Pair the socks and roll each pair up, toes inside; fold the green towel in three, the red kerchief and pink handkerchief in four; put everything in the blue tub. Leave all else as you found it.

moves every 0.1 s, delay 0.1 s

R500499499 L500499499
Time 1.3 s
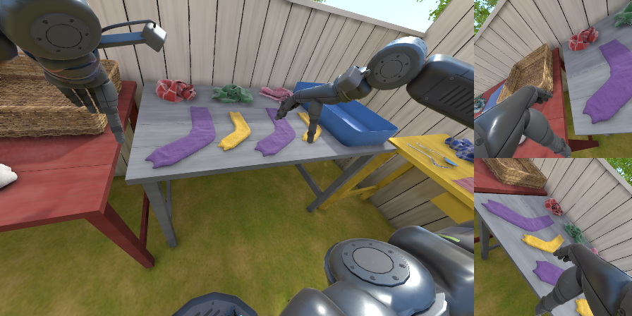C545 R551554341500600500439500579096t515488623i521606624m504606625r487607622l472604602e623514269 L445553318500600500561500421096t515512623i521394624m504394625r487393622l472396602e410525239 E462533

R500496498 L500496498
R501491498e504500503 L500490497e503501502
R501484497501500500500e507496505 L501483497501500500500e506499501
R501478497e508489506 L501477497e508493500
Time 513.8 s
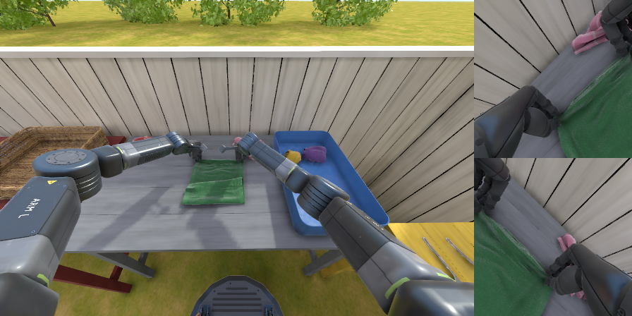C546 R503642389499600504480496598002t515535625i521550626m503553626r487547622l472549610e559589301 L451641389501600504482504402000t515464625i521450626m502453624r488453622l472451609e410565299 E500543

R502473487503499500500 L499473487503501500500
R502476485503500501500 L499475484502500500500
R502478483502500501500 L499477482502500499500
R502481481502500501500 L499480480503500499500e481489488
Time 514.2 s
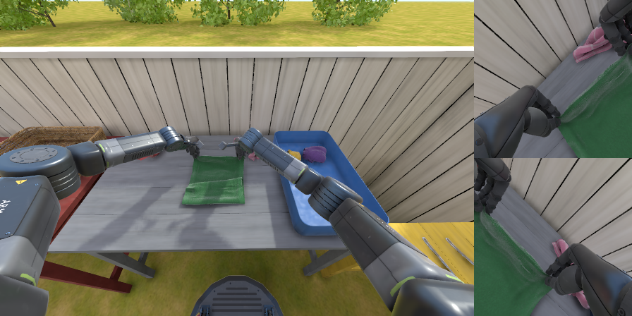C546 R504631384498600508479492597002t515535625i521550626m503553626r487547622l472549610e566590300 L451631385501600508480508402000t515463625i521449626m502452624r488453622l472451609e402559296 E500543

R502483478503500500500 L499482477503500500500e481490487
R502485476503500500500 L499485475503500500500e481494486
R502488475503500501500 L499487474503500499500e481497484
R502490474503500501500 L499490473503500499500e482498484
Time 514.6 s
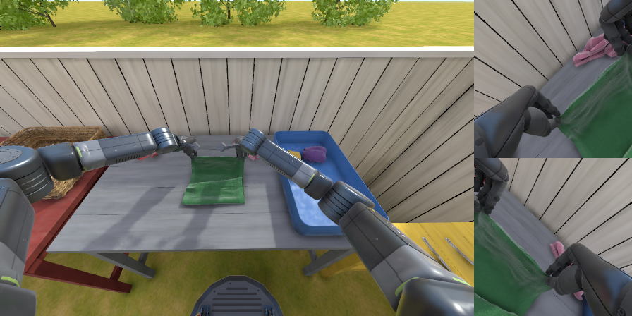C546 R504624376497599512479487597002t515535625i521550626m503553626r487547622l472549610e573592298 L451623376502599513480513403000t515463625i521449626m502452624r488453622l472451609e394556290 E500543

R502492474503500500500 L499492472503499500500
R502497473502500500500e513506492 L499497471502500500500
R502499473502500501500e513506491 L499499472502500500500
R502503472503500501500e512509489 L499503472503500500500
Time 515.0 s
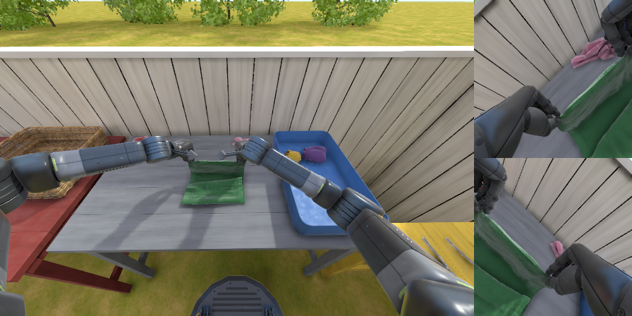C546 R504621365496598517479483596002t515535625i521551626m503553626r487547622l472549610e579595295 L451620365503598517480517404000t515463625i521449626m502452624r488453622l472451609e386556283 E500543

R502506472503500500500 L499505472503500500500
R502507473503500500500 L499507472503500499500
R502508474502500500500 L499508473503500499500
R501511474503500500500 L499511474503499500500
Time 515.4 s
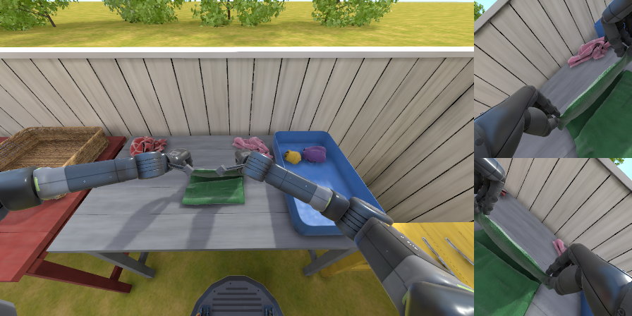C546 R504623354495598521479478595002t515535625i521551626m503553626r487547622l472549610e583599290 L451622354504598522480522405000t515463625i521449626m502452624r488453622l472451609e381559277 E500543

R501513475504500501500 L499513475503499500500
R502517477504500501500 L500516477504500499500
R502519480503500501500 L499518479504500499500
R501518484503500500500 L499518482503500500500
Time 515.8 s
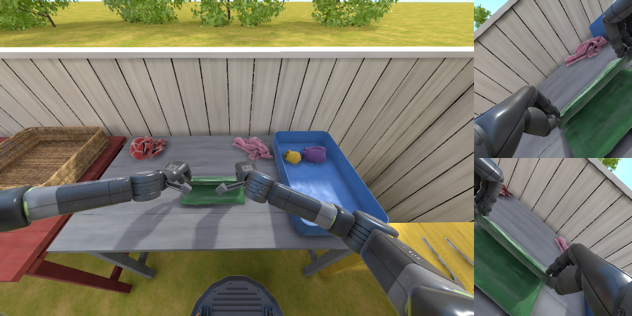C546 R504627346494596526480473594002t515535625i521551626m503553626r487547622l472549610e586605284 L451627345505597526481526405000t515462625i521449626m502452624r488453622l472451609e378564271 E500543

R501515488e505506491 L499515487502500500500
R502509493501500500500 L500509493
R502504497m502488494 L500505497
L500501499
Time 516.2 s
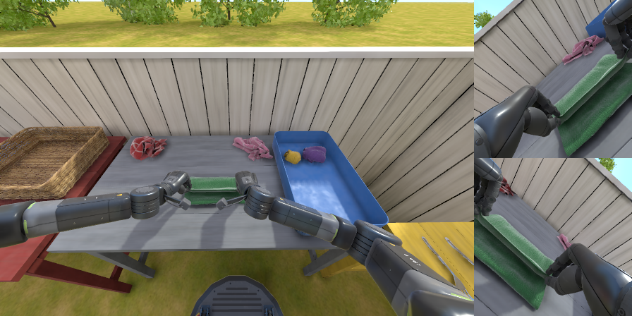C546 R504634340493595530480470593002t515535625i521551626m503553626r487547622l472549610e588608280 L451633339506595530481531407000t515462625i521448626m502452624r488453622l472451609e377568268 E500543

hold
hold
R500506498502500500500 L499506497502499500500e500502500
R500511495504499500500 L499512495504499500500
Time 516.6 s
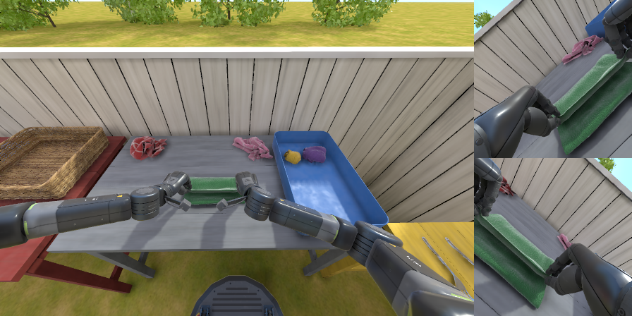C546 R504634339493595530480469593002t515536625i521551626m504553626r487547622l472549610e588608279 L451634339506595530481531407000t515462625i521448626m502452624r488453622l472451609e377568267 E500543

R500515493505499500500 L500515493505500500500
R500513493505500501500 L501514493505500500500
R500509495504500500500 L500509495
hold
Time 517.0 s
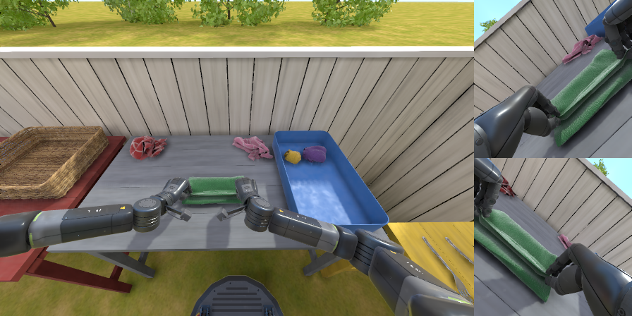C546 R504639337492593536480463591002t515536625i521551626m504554626r487547622l472549610e589611275 L451639336507593536481537409000t515462625i521448626m502452624r488453622l472451609e377572266 E500543

R501500501500500500500 L500500500500500500500
hold
hold
hold
